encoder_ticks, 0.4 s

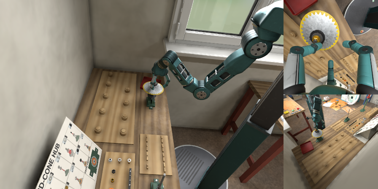R joints -27 18 115 -33 -104 -143, 458 130 211, 0 0 -100, -89 45 0, 68, tips 0 -36 151, 39 23 152, -40 23 152. Torso joints 728. Base. Camera -6 928 914, 44 -61 -66, -75 -65 11
1741,2255,3355,1678,859,425,68,0,-36,151,39,23,152,-40,23,152,728,0,0,2048

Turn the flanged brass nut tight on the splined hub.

1758,2264,3341,1691,874,417,78,0,-51,153,39,23,152,-39,22,152,728,0,0,2048
